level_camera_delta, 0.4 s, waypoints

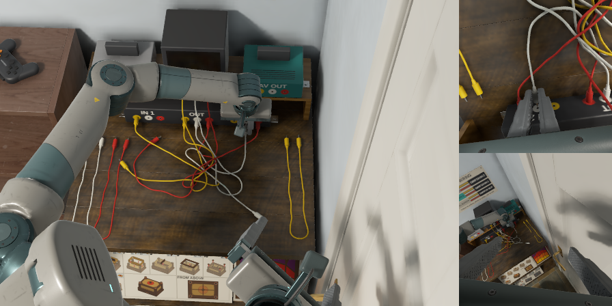R 82 850 389, 22 69 69, 73 36 -58, 128. L 26 1486 1077, 1 97 25, -100 -1 5, 11. Base. Camera 1527, -1 83 56, 100 1 0

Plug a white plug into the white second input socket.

R500500500500500500500 L500504512501501500489 B500500500
